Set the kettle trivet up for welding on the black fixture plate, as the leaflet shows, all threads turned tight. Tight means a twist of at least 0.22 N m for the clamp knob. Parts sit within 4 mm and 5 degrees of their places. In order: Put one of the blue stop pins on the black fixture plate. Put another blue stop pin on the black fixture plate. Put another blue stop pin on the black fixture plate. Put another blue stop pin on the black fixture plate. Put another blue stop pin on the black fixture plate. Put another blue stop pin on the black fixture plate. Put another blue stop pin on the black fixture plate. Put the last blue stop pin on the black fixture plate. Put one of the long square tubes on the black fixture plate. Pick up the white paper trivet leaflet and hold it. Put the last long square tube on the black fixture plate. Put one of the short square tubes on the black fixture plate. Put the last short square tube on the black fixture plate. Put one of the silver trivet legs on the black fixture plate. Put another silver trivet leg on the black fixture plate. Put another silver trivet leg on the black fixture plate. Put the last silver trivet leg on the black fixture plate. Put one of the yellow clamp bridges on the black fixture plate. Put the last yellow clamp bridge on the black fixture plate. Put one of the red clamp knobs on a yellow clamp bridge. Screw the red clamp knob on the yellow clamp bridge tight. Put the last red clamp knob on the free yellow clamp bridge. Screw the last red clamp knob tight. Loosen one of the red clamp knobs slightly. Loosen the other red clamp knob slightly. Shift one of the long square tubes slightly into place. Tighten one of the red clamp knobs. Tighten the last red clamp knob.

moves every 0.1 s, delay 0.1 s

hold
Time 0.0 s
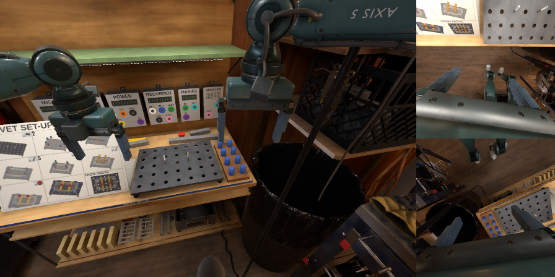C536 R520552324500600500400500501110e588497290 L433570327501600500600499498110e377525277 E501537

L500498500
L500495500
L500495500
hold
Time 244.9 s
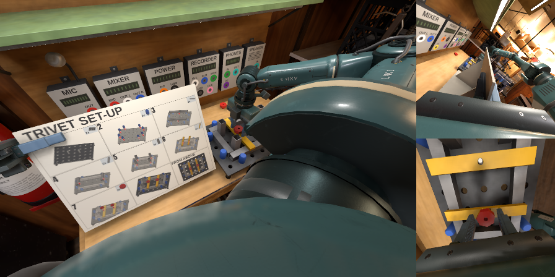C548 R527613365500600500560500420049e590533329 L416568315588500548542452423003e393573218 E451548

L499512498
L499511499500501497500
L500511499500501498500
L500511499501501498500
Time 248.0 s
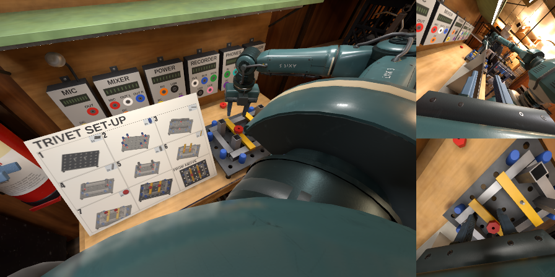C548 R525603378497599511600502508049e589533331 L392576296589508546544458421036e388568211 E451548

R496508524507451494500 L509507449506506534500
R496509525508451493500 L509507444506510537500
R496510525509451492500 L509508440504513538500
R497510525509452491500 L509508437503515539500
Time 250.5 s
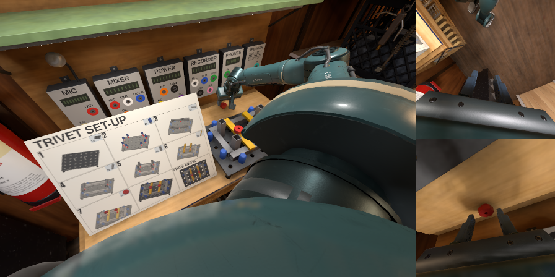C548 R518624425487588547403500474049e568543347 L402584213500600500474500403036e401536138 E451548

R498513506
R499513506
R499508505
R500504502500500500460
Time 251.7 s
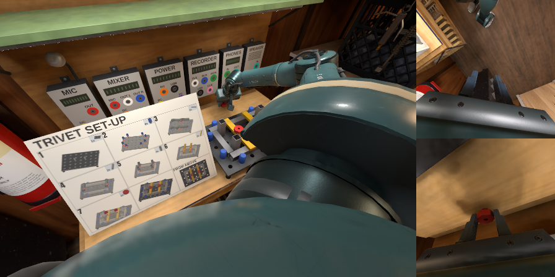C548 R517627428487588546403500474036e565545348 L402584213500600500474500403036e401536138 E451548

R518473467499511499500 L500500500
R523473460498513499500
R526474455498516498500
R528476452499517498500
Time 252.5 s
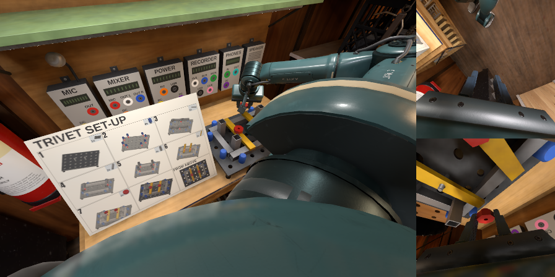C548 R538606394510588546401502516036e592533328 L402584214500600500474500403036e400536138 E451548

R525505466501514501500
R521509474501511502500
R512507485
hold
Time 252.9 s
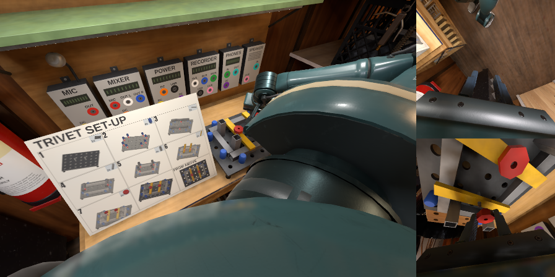C548 R550607378518588545407500537036e599528317 L402584214500600500474500403036e400536138 E451548

R500501500
R500501501500500500500
R500500500
hold
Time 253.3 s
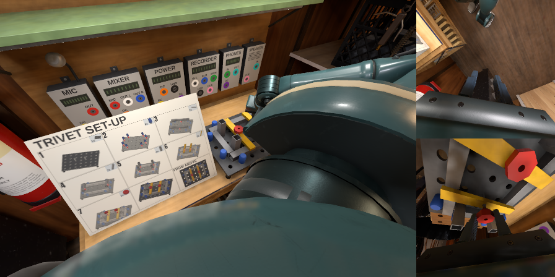C548 R550608377518588545407500537036e599528317 L402584213500600500474500403036e400536138 E451548

hold
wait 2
R500504501
R500508501
R500507500
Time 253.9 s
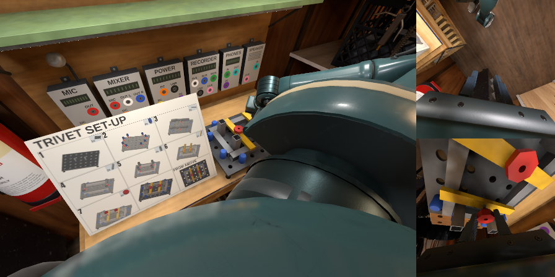C548 R550609378518588545407500537036e599529317 L402584214500600500474500403036e400536138 E451548

R500505500
R500504500
R500503500
hold
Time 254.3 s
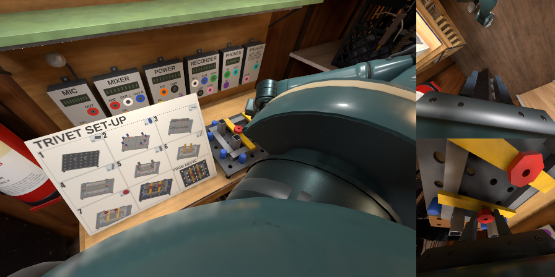C548 R550611378518588545407500537036e598529318 L402584214500600500474500403036e401536138 E451548

hold
R500501500500500500510
R500501500500500500508
hold
hold
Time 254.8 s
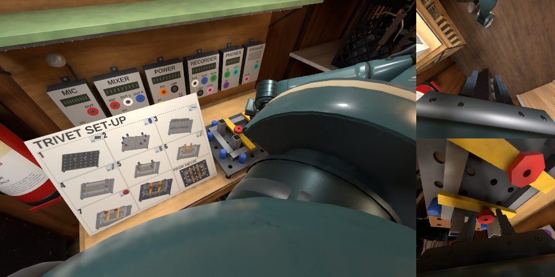C548 R550611377518588545407500537044e598529318 L402584213500600500474500403036e400536138 E451548

R500501500493501503500e502503498
R500502499480501507500
R500501499472500511500
R499500498470500513500
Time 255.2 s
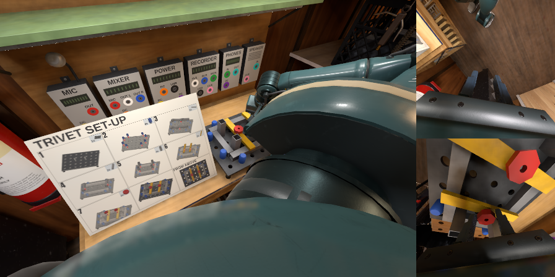C548 R550611377512596526408501538044e598530319 L402584214500600500474500403036e400536138 E451548

R498499498477492510500
R497499499489476504500e497504505
R499500499497470501500
R500500499500474500500
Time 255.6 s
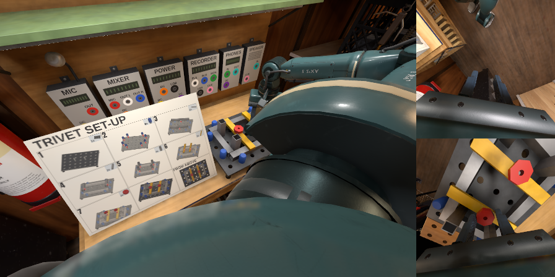C548 R549611377500600500401500516044e596531322 L402584213500600500474500403036e400535138 E451548

R500500500500483500485
R500500500500492500500
hold
hold
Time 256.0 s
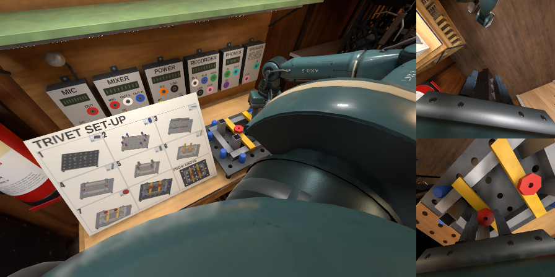C548 R549611377499600500400499495036e596531322 L402584213500600500474500403036e400536138 E451548

hold
hold
R500500500500513500490
R500501500500536500500e501502499
R500501500500551500500
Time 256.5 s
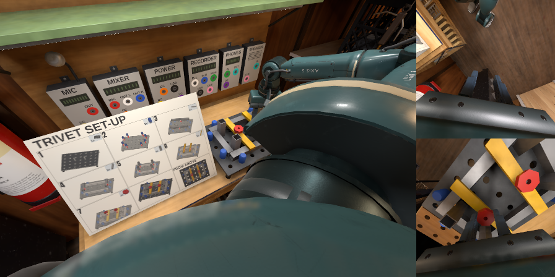C548 R549611377500600500402500520035e596531322 L402584214500600500474500403036e400536138 E451548

R500501500500556500500
R500501500500557500500e501501499
R500501500500556500500
R500501500500556500500
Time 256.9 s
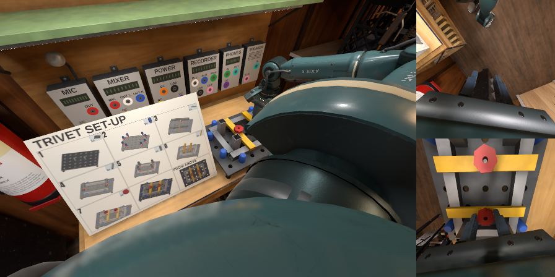C548 R550611377499600500442499581035e596531322 L402584214500600500474500403036e400536138 E451548

R499501500499557500500
R499501500499557500500e499502502
R499501500500556500500
R500501500499556500500
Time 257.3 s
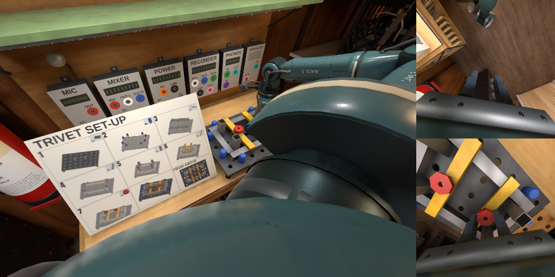C548 R549611377500600501524500597035e596531322 L402584214500600500474500403036e400536138 E451548

R500501500499557500500e500501500
R499501500500557500500
R499501500500556500500
R499501500499556500500e499501502
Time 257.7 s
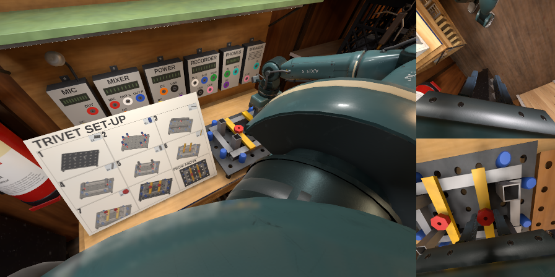C548 R549611377500600501589500546035e596531322 L402583213500600500474500403036e400536138 E451548

R500501500500557500500
R500501500500557500500
R500501500500557500500e501502499
R500501500500557500500
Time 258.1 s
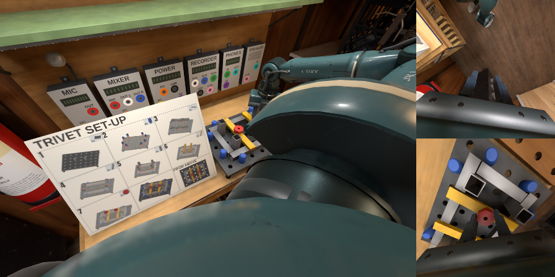C548 R549611377500600500593500462035e596531322 L402584214500600500474500403036e400536138 E451548

R500501500500556500500
R500501500500556500500
R500501500500557500500e501502499
R500501500500557500500
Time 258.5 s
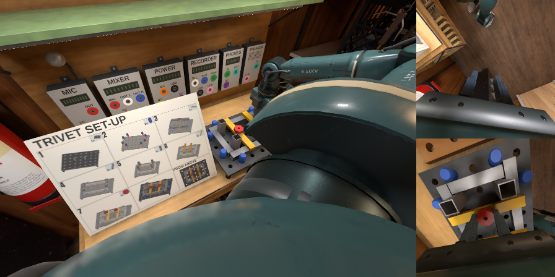C548 R549611377500600500532500405035e596531322 L402584213500600500474500403036e400536138 E451548

R500501500500556500500
R500501500500544500500
R500501500500521500500
hold
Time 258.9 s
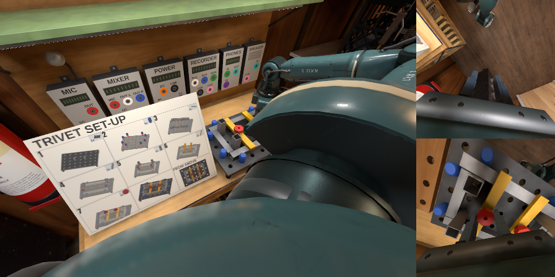C548 R549611377500600500462500408035e596530322 L402583214500600500474500403036e400536138 E451548

hold
R500501500500500500510
R500501500500500500508
hold
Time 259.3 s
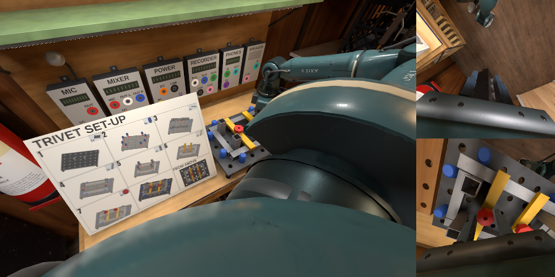C548 R549611377500600500461500408045e596530322 L402583214500600500474500403036e400536138 E451548

hold
R500499500500496500500
R500499500500476500500
R500500500500454500500e502502498
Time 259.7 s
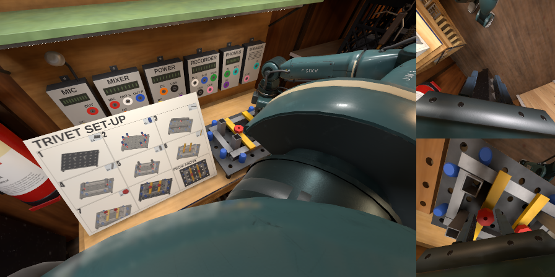C548 R549611377500600500476500403043e596530322 L402583214500600500474500403036e400536138 E451548

R500500500500444500500
R500500500500443500500
R500500500500443500500
R500500500500443501500e501502499
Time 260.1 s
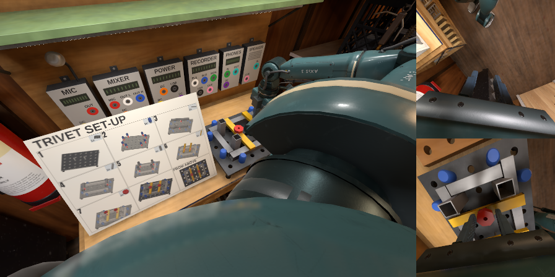C548 R549611377500600500548500412043e596531322 L402584214500600500474500403036e400536138 E451548

R500500500500443500500
R500500501500443500500
R500501500500442500500
R500500500500442501500e501502499
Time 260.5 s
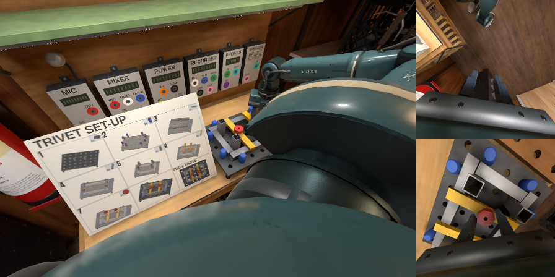C548 R549611377500600500600500492043e596531323 L402584213500600500474500403036e400536138 E451548

R500500500500443500500
R500500500501443500500
R500500500500443500500
R500499500500443500500e501502499
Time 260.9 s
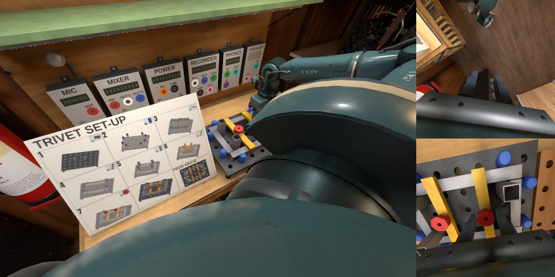C548 R549612377500600500578500563043e596531322 L402584213500600500474500403036e400536138 E451548

R500500500500442500500
R500500500500443500500
R500500500500443500500
R499500500500442500500e501502499
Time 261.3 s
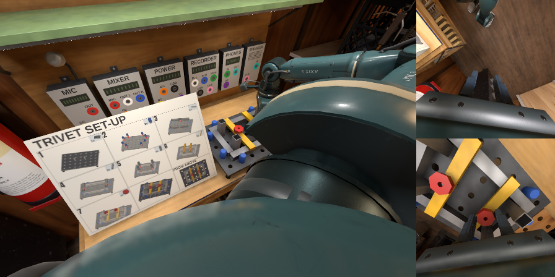C548 R549611377500600500502500600043e596531322 L402584213500600500474500403036e400536138 E451548

R500500500500443500500
R500500500500443500500
R500500500500443500500
R500500500500443500500e501501499
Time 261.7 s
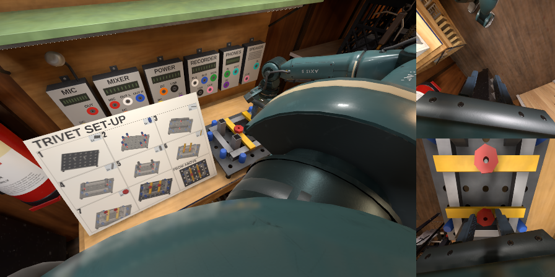C548 R549611377500600501425500566043e596531322 L402583213500600500474500403036e400536138 E451548

R500500500500443500500
R501500500500445500500
R500500500500458500500
R500500500500473500486
